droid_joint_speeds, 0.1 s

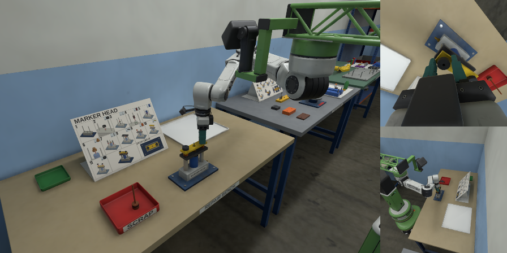R joints 18 98 -108 140 82 -73 -115, 616 237 975, 0 0 -100, -84 55 0, 37. Torso joints 463. Base. Camera -83 773 1484, 74 -50 -45, -56 -83 0

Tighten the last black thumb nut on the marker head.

[-0.07, 0.16, -0.09, 0.01, 0.03, 0.14, -2.06, 0.61, -0.003, 0.000, 0.000, 0.00]
